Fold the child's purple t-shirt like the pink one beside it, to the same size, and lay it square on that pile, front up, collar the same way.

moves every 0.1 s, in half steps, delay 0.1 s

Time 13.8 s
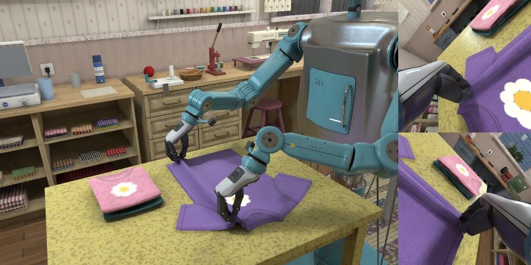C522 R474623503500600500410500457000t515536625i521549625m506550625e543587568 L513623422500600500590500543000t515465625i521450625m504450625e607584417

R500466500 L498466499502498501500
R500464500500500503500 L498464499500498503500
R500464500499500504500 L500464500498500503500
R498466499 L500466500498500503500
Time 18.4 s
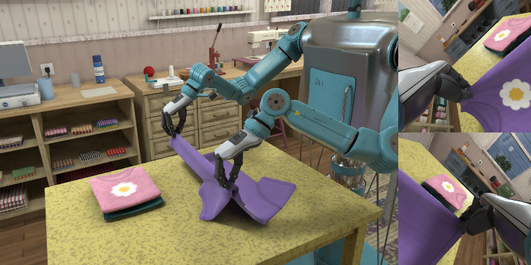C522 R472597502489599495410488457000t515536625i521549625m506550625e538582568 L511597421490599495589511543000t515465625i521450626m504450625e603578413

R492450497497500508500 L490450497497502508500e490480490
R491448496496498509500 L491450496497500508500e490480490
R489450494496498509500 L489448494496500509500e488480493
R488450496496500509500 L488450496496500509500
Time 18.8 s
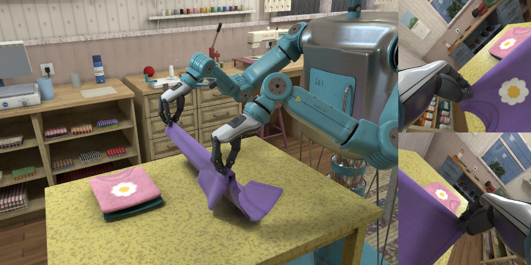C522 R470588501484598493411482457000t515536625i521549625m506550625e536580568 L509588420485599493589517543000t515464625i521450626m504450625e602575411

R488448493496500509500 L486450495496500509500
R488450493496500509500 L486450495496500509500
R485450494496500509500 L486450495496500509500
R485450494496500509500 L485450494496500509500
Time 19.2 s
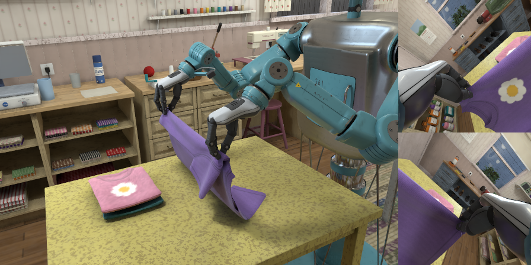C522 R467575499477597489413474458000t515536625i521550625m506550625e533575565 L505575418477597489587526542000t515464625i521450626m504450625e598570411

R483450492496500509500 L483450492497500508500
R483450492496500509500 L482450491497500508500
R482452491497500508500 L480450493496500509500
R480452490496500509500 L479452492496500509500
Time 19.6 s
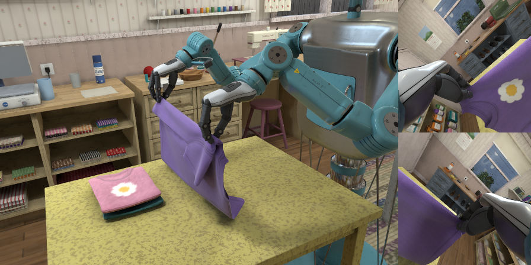C522 R463564497471595486415467459000t515536625i521550625m506550625e530570563 L501564416471595486585532541000t515464625i521450626m504450625e594565411

R480452490496500509500 L479452492496500509500
R477452490496500509500 L478454489496500509500
R476452489496500509500 L476454489496500509500
R477456488496500509500 L476456489496500509500
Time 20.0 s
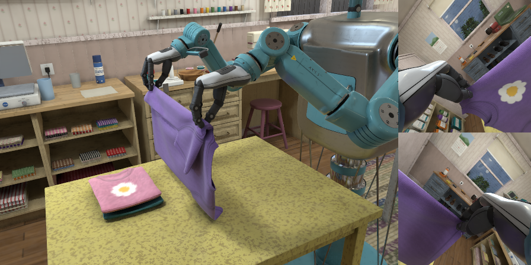C522 R458555495465592483417461460000t515536625i521550625m506550625e528566560 L497555414466593483584538540000t515464625i521450626m504450625e591561411

R476460489496500509500 L476458489496500509500
R476462489496500509500 L477460488497500510500i497522489
R476464489496500509500 L476464489497500510500
R478470489497500508500 L476470489496500509500t504466485
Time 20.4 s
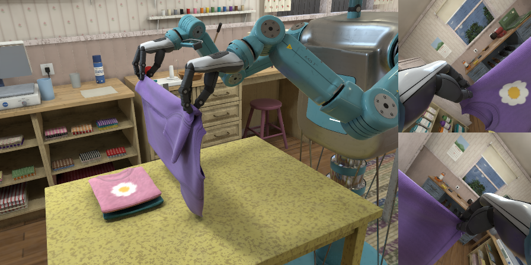C522 R453546492459589480420455461000t515536625i521550625m506550626e527560557 L491546412460590481581545539000t515464625i521450626m504449625e588556412

R480476490497500508500 L477474490495500506500
R482478491 L482480491496500505500
R485486494499500504500 L488484493499500504500
R491490496499500504500 L491490496499500504500
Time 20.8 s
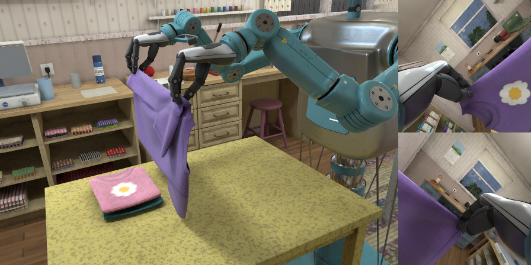C522 R448541490456587479422451462000t515536625i521550625m506550626e526556555 L487541409456587478579549537000t515464625i522450626m504449626e586553414

R497494498
hold
R500500500
hold
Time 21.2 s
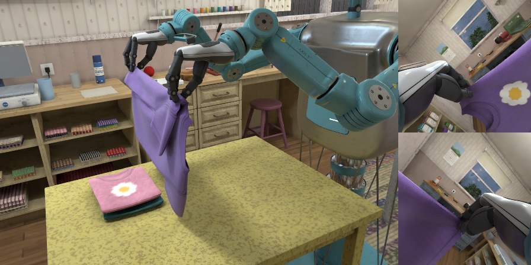C522 R448540490454586479422450462000t515536625i521550625m506550626e525554554 L486540409455586478578550537000t515464625i522450626m504449626e585552414

hold
hold
hold
hold
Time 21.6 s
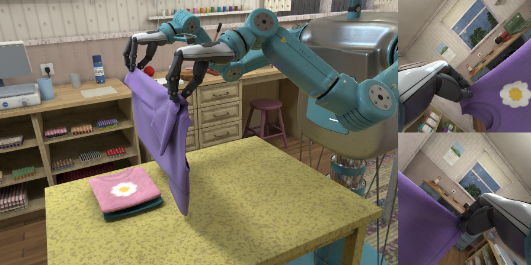C522 R448540490454586479422450462000t515536625i521550625m506550626e525554554 L486540409455586478578550537000t515464625i522450626m504449626e585552414

hold
hold
hold
hold
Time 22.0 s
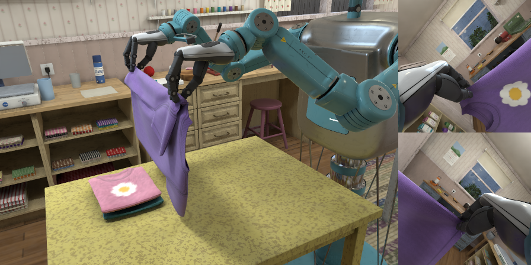C522 R447540490454586479422450462000t515536625i521550625m506550626e525554554 L486540409455586478578550537000t515464625i522450626m504449626e585552414

hold
hold
hold
hold
hold
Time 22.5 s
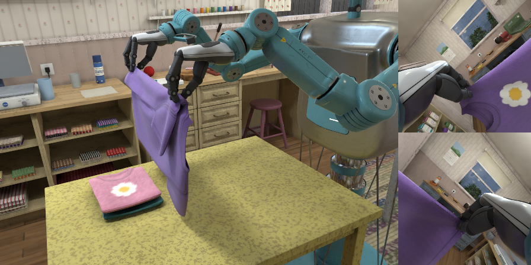C522 R447540490454586479422450462000t515536625i521550625m506550626e525554554 L486540409455586478578550537000t515464625i522450626m504449626e585552414

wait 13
R505502504 L506502502
R511506506 L512504504e508502489
R518508509e501514518 L520508507
R524512511498500499500 L524510511
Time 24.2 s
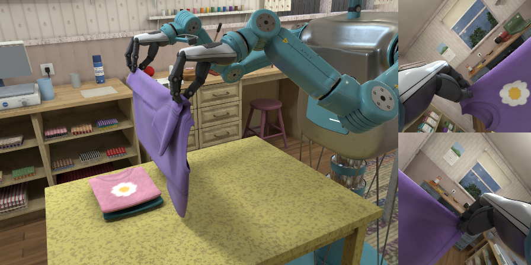C522 R450541491454586478422450462000t515536625i521550625m506550626e526556556 L488541410455586478578550537000t515464625i522450626m504449626e587553412

R529516514 L530514513
R532520517 L535518514501500498500
R536524519 L538522516
R538528519 L541526519
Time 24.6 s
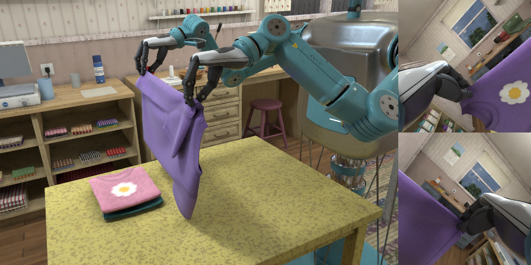C522 R456544494455586478422449463000t515536625i521550625m506550626e527561560 L494544413455587478578550538000t515464625i522450626m504449626e590557411

R541532519 L541532519
R541536519 L541536519
R540538517 L541538519
R538538519 L540538517
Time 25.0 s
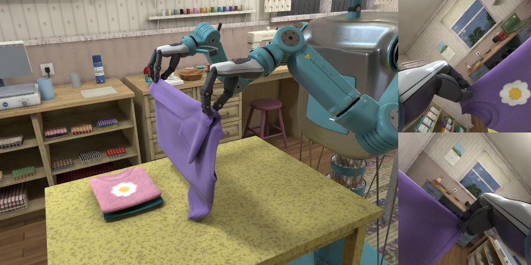C522 R465552498455586478422449463000t515536625i521550625m506550626e530570565 L503551417455587478578550537000t515464625i522450626m504449626e596564409

R540538517 L540538517
R540540517 L538540519
R538542519 L538540519
R537542518 L538540516500500500500
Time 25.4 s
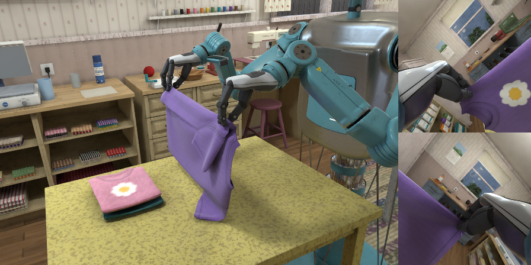C522 R473560502455586478422449463000t515536625i521550625m506550626e535578572 L512560421455587479578550538000t515464625i522450626m504449626e603571408

R538540516500500500500 L537542518
R538542516 L537542518e538524493
R537542518 L538542516500500500500e538522493
R537542518 L538542516e538524496
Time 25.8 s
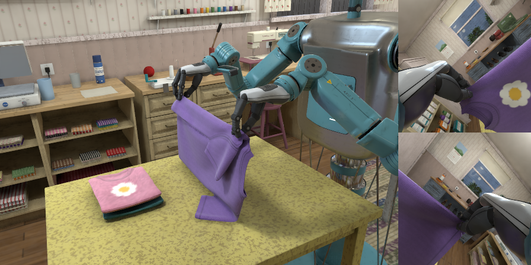C522 R481569506454586478422449463000t515536625i521550625m506550626e542585578 L520569425454586479578550537000t515464625i522450626m504449626e610577407

R535542517500500500500 L537544518e538524499
R535542517 L537542518
R538542516 L537542518499500502500
R538542516499500502500 L537542518
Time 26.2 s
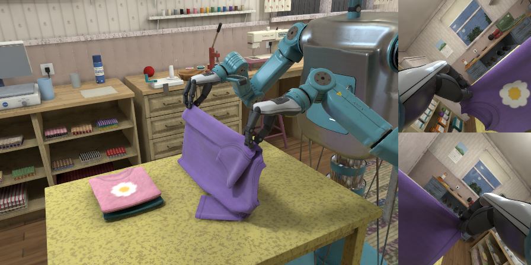C522 R489578510454586478422449463000t515536625i521550625m506550626e550591585 L528578429454586478578551537000t515464625i522450626m504449626e619582407

R537544518e542516537 L538542516
R537542518 L538542516
R538542516500500503500 L537542518499500502500
R538544516 L537544518
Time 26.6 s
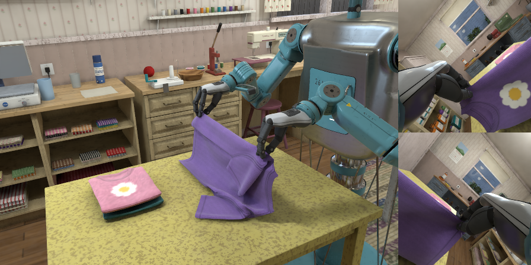C522 R498589514453585477423448463000t515536625i521550625m506550626e562596594 L537588433453585478577552537000t515464625i522450626m504449626e631588408

R537544518499500502500 L537544518499500502500
R537544518498500503500 L538544516498500503500
R537544518 L538544516498500503500e548508503
R538544516500500503500 L538544516498500503500e543506503
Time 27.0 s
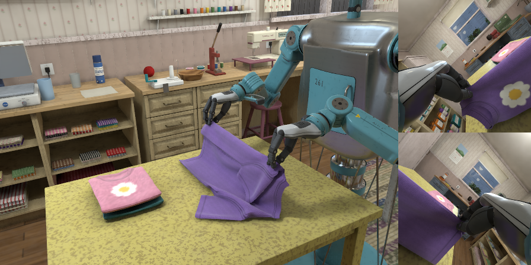C522 R506598518451584476424446464000t515536625i521550625m506550626e574599602 L545598437451584477576554536000t515464625i522450626m504449626e641591410

R537544518499500504500 L537544518e542506507
R537542518 L537542518499500502500
R537542518498500503500 L538542519499500504500
R538542516 L540542517
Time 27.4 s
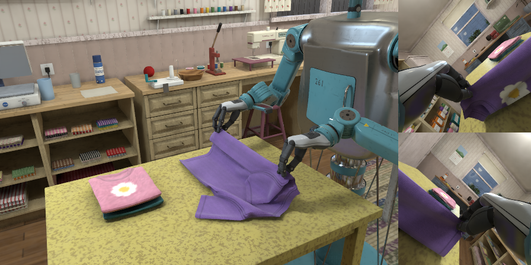C522 R513606522449583476426444464000t515536625i521550625m506550626e584599606 L552606441450583476575556536000t515464625i522450626m504449626e648592411

R540540517499500502500e557492521 L540540517499500502500
R541538519498500503500e558490519 L540538517498500503500
R540536520499500504500e564488515 L541536519498500503500
R541534519499500504500e567486511 L543534520498500503500
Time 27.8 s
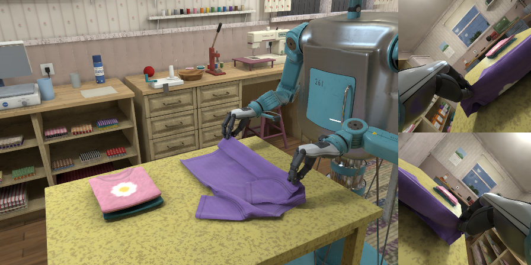C522 R523616526447581474427441465000t515536625i521550625m506550626e601596612 L562615445447581475573558535000t515464625i522450626m504449626e659592414

R543532520498500506500e570484507 L541532519498500506500
R543530520 L541530519498500506500
R538526519498502503500 L541526519498500503500
R535522517496502505500 L537522518498500503500
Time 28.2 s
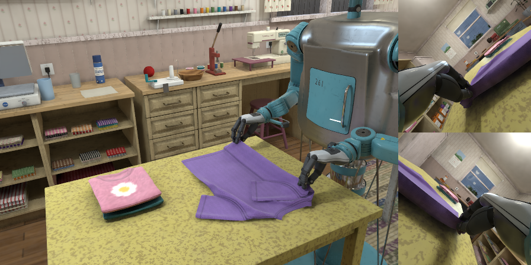C522 R531621530445579473429439466000t515536625i521550625m506550626e612594613 L570621449445579474571561534000t515464625i522450626m504449626e665592416

R532520514499500504500 L532518514499500504500
R527516510499500504500 L526516512e512498504
R520512510 L518512509499500502500e506498502
R515508506 L514508505
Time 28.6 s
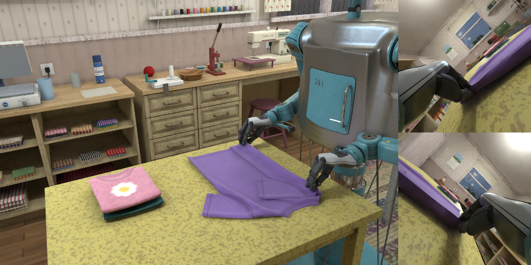C522 R537625533442577472431436467000t515536625i521550625m506550626e625590611 L576625452443577473570563533000t515464625i522450626m504449626e669592418

R508504503 L508504503
hold
hold
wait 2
R500500500500498500500
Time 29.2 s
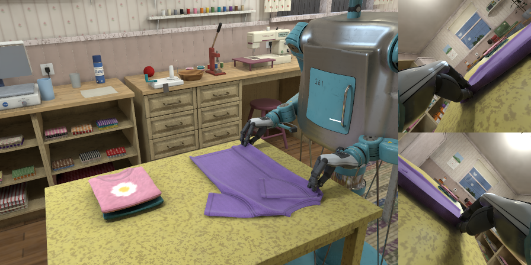C522 R539626533442577472431436467000t515536625i521550625m506550626e629589609 L578626453442577473570564533000t515464625i522450626m504449626e670591419

Rt503530487i498482491m499492495 Lt504469486i497520490m501510494
Rt502516494i499496498m499502498 Lt502483493i499507496m501500497
Rt500496499i500512500m499510499 Lt501504499i499489500m501486500
Rt500485500i500519500m499515500 Lt500515500i499481500m501481501
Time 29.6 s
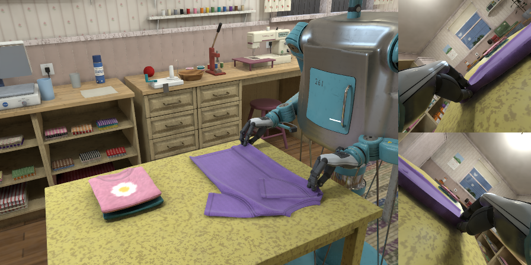C522 R539626533442577472431436467000t515538624i521552626m505553625e628589610 L578625453442577473570564533001t515462624i522447626m504446625e670591419

Rt500482501i500518500m499519501 Lt500518500i499482500m500483500
Rt500487501i500513500m500513501 Lt500512500i500487499m500491499
Rt500494500i500505499m500506500 Lt500504500i500496499m500498499
Rt500494501i500501500 Li500499500
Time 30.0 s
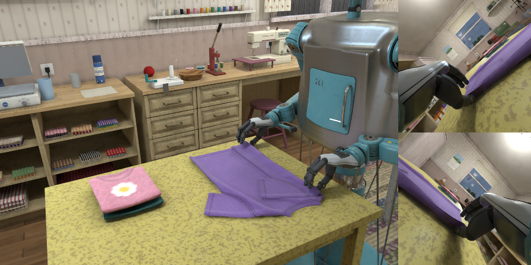C522 R539626533442577472431436467032t515525624i521572625m504572625e628589610 L578625453442577473570564533034t515477624i521428625m504428625e670591419

hold
R500502500t500493501
Lt500502500
R500502500t500492500 L500500500
R500500500 L500498500
R502498501t500492501 L502496501
R502498501 L502496501
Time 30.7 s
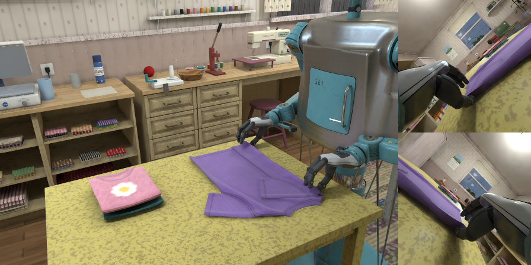C522 R539625533442577472431436467034t515522624i521572626m504572625e628589610 L578625453442577473570564533035t515478624i521428625m504429625e670591419

R502498501 L502496501t500500501
R503496502 L503494500t500499500
R504496501 L504494501
R506494502 L505492504
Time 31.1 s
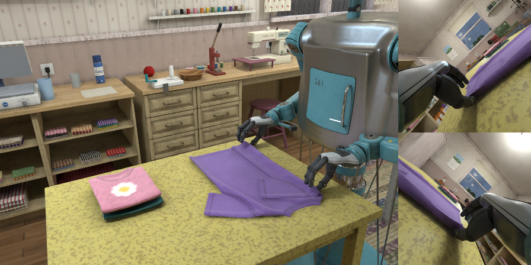C522 R539625534442577472431436467038t515519625i521572626m504572625e628588611 L578624453442577473570564533035t515478625i521428625m504429625e671591418

R508490503t499499500 L506490505
R509484504t500503500 L509486504
R511482506t500505500 L514482505
R515480506 L515480506
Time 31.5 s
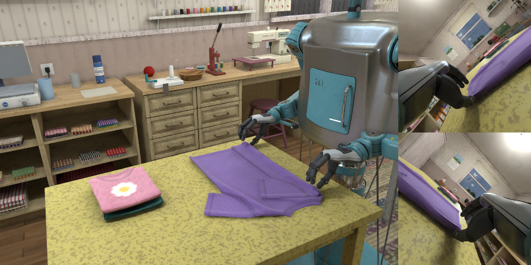C522 R541622534442577472431436467039t515518625i521572626m504572625e629587612 L580622454442577473570564533034t515478624i521428625m504429625e672591418

R514478508 L511484506
R511480506e504486511 L503490502
R504488501e500494507
Re499500502 L500500500
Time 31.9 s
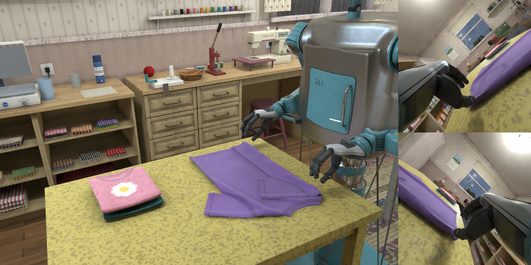C522 R543618536442577472431436467035t515522625i521572626m504572625e631583615 L582618455442577473570564533034t515478624i521428625m504429625e673590419

hold
hold
R499492502501502498500
R499486502502502497500
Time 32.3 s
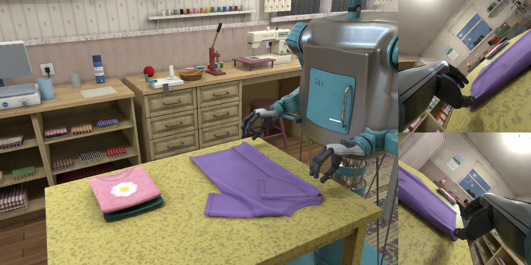C522 R543617536443577473430436467035t515522625i521572626m504572625e631583615 L582618455442577473570564533034t515478624i521428625m504429625e673590419

R500490500
hold
hold
R496500499t500504500i500496500m500497500 L495498496t500498500i500503500m500502500
R491500496t500505500i500494500m500495500 L490496493t500496500i500505500m500504500
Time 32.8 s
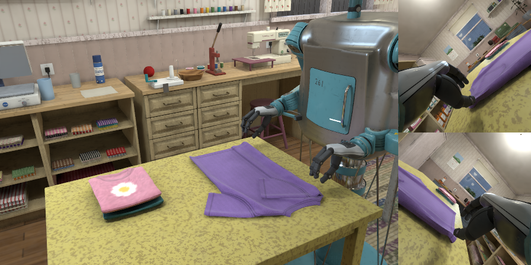C522 R543616536443578473430437467035t515522625i521572626m504572625e629583616 L582618455442577473570564533034t515478624i521428625m504429625e673590418

R485500494 L484496491t500496500i500505500m500504500
R482500494500500497500t500508498i500495498 L481494488i500502500m500501500
R477498490t500501500i500499500m500499500 L475492486t501489497i500507498m500503499
R473498490i500501500 L470490483t500499500i500502500m500501500
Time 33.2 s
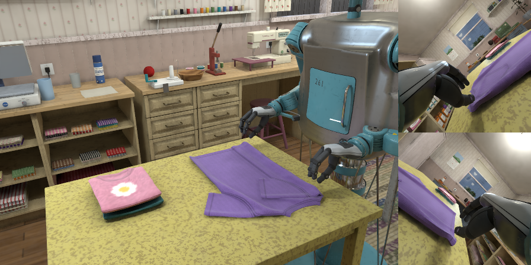C522 R540616535444578473429438467021t515529624i521564625m504567625e624587616 L578617452442577473570564533025t515473624i521433625m504432625e671590417

R470500487502500497500 L463490482501500498500t501492498i500506498m500503499e473504490
R465498486502500494500t500499500 L458490483501500496500t499504502i500497501m500500501e466506489
R461496485503500492500 L453492482503500492500
R461496485506500489500 L450490483506500489500t499505501
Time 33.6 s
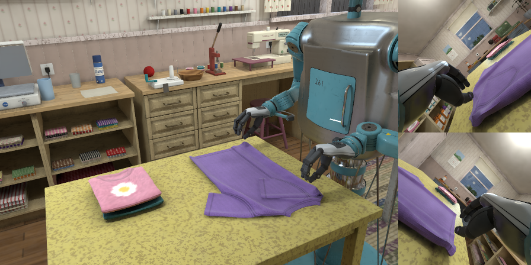C522 R533615532446580474427440466024t515527625i521566625m504567625e612592615 L570615448444579473571562534019t515469624i521436625m504434625e664591415

R462496484505500486500 L449490481506500489500t500502500
R463496482505500486500 L448490483506500489500
R460494483506500489500e428514486 L446490485504500488500
R460494483506500489500 L446492485504500488500
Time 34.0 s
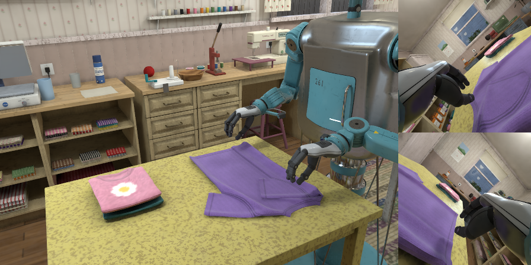C522 R525615528454586478422449464024t515527624i521566625m504567625e597596612 L559614445451584477576554536024t515472624i521434625m504434625e654593415

R462496484507500488500 L445494486506500489500
R462496484505500486500 L446494485506500489500e443500492
R462496484504500488500 L445494486506502489500
R464498485505500486500 L444496488507502488500
